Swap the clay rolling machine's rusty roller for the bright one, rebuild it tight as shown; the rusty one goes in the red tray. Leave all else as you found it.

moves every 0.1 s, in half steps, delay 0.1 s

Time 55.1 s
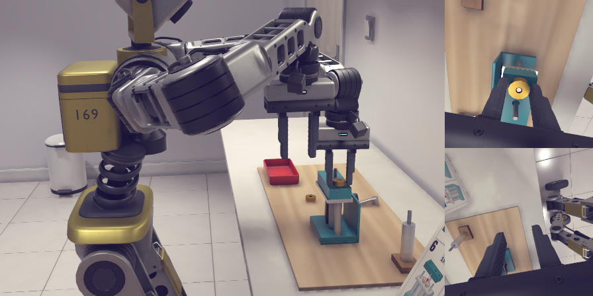C517 R530572479500600500400500494037e493532419 L560606534500600500403500525031e530540599

L500500500500620500500e500504502
L500502500500620500500
L500500500500618500500e500502502
L500498500500618500500
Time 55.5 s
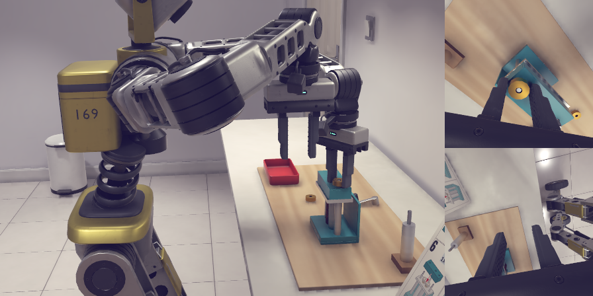C517 R530572479500600500400500494037e493532419 L560606534500600500459500591031e530542599

L500500500500614500500
L500502500500586500500
L500500500500556500500
L500498500500528500500e501496496
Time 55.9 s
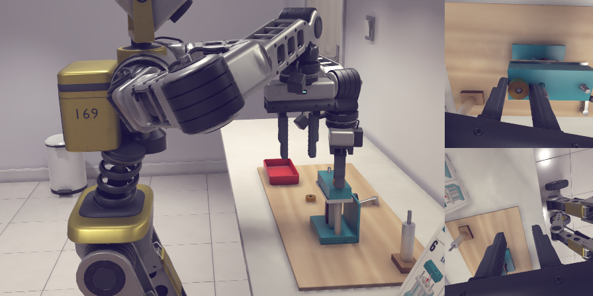C517 R530572479500600500400500494037e493532419 L560606534500600500520500598031e530543599

L500500500500508500469
hold
hold
hold
L500500500500492500500
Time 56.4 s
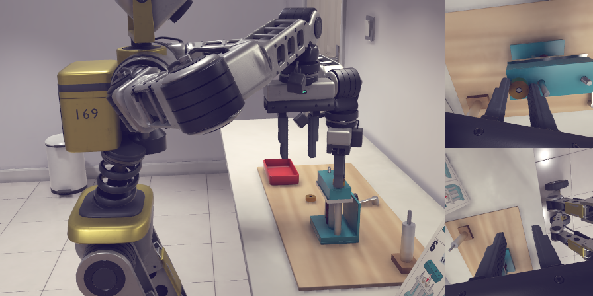C517 R530572479500600500400500494037e493532419 L560606534500600500527500596026e530543599

L500500500500452500500
L500500500500410500500e500496498
L500500500500392500500
L500500500500388500500e501494496
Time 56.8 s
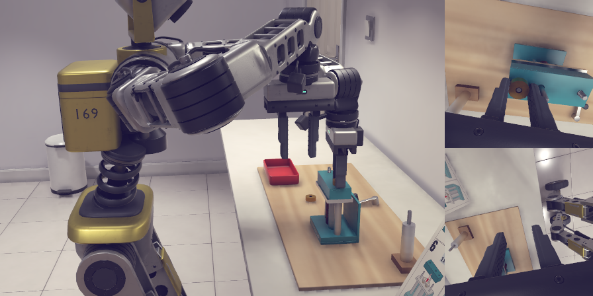C517 R530572479500600500400500494037e493532419 L560606534500600500492500600026e530542599

L500500500500388500500
L500500500500388500500e498488500
L500500500500386500500
L500500500500388498500
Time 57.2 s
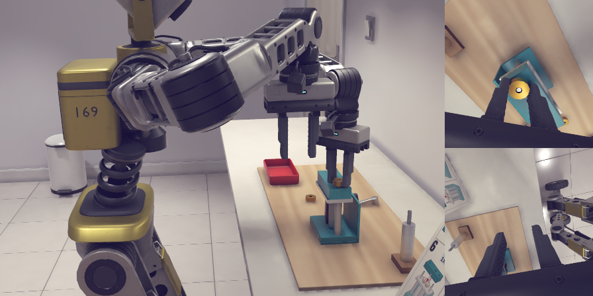C517 R530573479500600500400500494037e493532419 L560606534500600500420500560026e530541599

L500500500500388498500
L500500500500388500500e498488500
L500500500500388500500
L500500500500388500500
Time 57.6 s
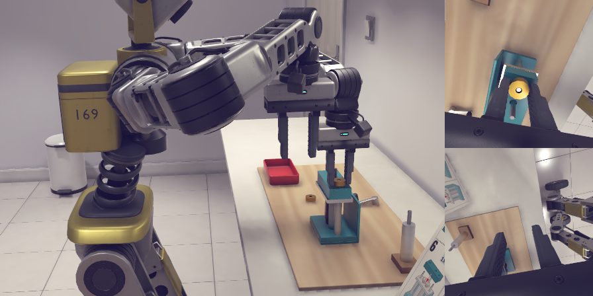C517 R530572479500600500400500494037e493532419 L560606534500600500405500470026e530539599

L500500500500386500500e499488498
L500500500500386500500
L500500500500388500500
L500500500500388500500
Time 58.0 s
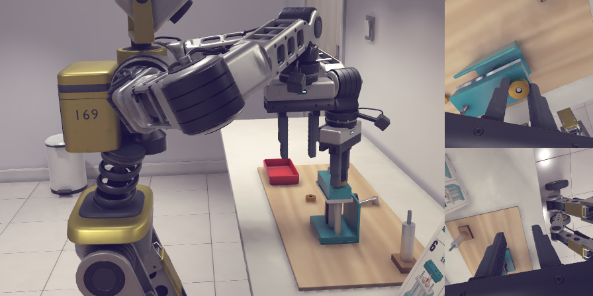C517 R530572479500600500400500494037e493532419 L560606534500600500451500413026e530537598

L500500500502388500500e497484495
L500500500502388500500
L500500500500388498500
L500500500502386499500
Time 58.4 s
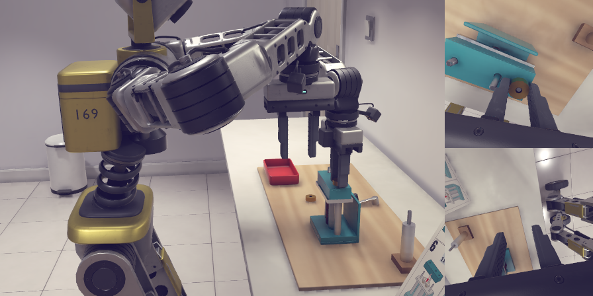C517 R530572479500600500400500494037e493532419 L560606534499600500533500405026e530535598

L500500500502386500500e498486493
L500500500500388500500
L500500500500388500500e496480493
L500500500500396500500
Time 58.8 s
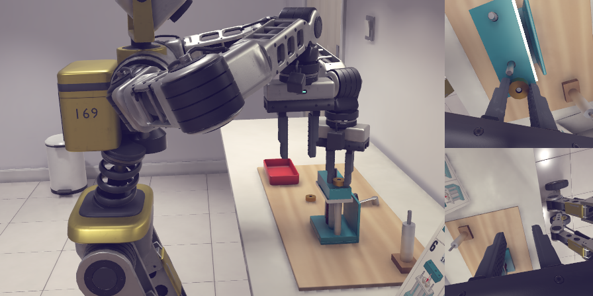C517 R530572479500600500400500494037e493532419 L560606534500600500593500463026e529532597

L500500500500434500500
hold
hold
hold
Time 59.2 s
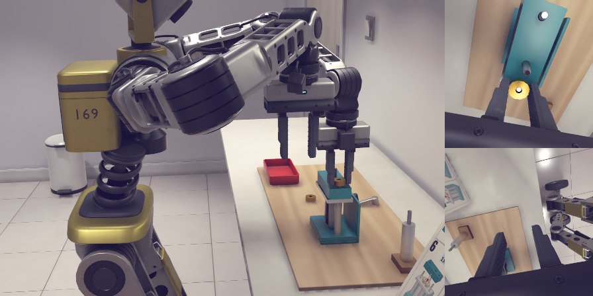C517 R530572479500600500400500494037e493532419 L560606534500600500599500512026e529530596

L500500500500500500510
L500500500500500500505
hold
hold
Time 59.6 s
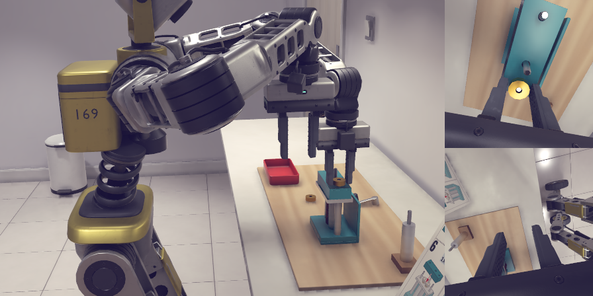C517 R530572479500600500400500494037e493532419 L560606534500600500599500512031e529530596

L500500500500526500500
L500500500500574500500
L500500500500608500500e503512503
L500500500500618500500
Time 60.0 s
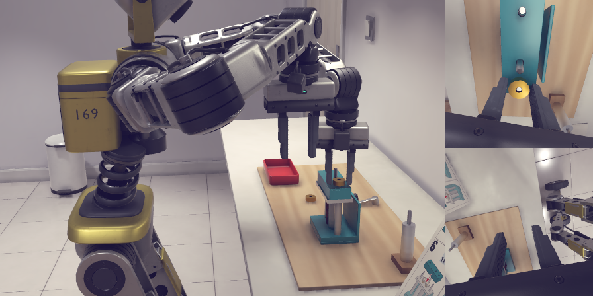C517 R530572479500600500400500494037e493532419 L560606534500600500594500465031e529532597

L500500500500618500500
L500502500500618500500e503516503
L500500500500620500500
L500500500500620500500e501508502
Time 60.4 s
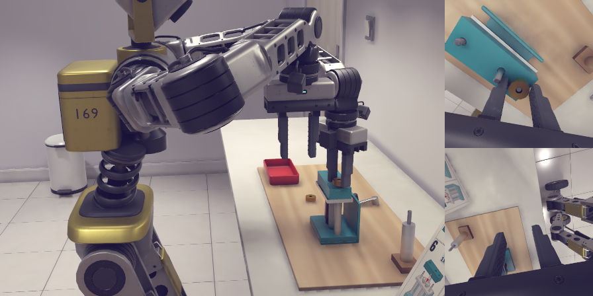C517 R530572479500600500400500494037e493532419 L560606534500600500541500409031e530535598

L500500500500618500500
L500500500500618500500
L500500500500618500500e502510500
L500500500502618500500
